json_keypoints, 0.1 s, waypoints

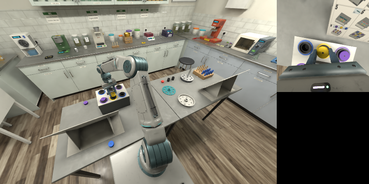R 596 80 1048, -26 -7 -96, -26 97 0, 40. Base. Camera -3 116 1624, 64 -30 -71, -42 -91 0
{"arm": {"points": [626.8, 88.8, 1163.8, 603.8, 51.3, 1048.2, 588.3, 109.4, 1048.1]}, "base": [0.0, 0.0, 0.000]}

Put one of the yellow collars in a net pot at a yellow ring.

{"arm": {"points": [631.8, 92.6, 1153.4, 608.4, 57.9, 1037.7, 594.4, 110.3, 1037.5]}, "base": [-0.1, 0.0, 0.000]}
